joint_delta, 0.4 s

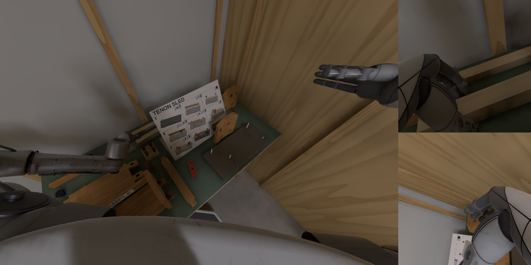R joints 9 65 32 134 -101 69 -59, 478 -275 1337, 48 86 -13, 77 -49 -41, 104, tips 9 -10 133, 25 112 135, 7 113 135, -11 113 131. L joints 28 76 -83 117 -5 -66 147, 506 421 843, 28 -13 -95, -64 -76 -8, 41, tips 14 -22 134, 25 -80 136, 6 -80 135, -11 -80 131. Torso joints 820. Base. Head 6 53. Camera 127 8 1510, 59 6 -80, 10 -99 0

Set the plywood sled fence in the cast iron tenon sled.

L503469517477484514512498t500499500i500501500m500501500 B500500500
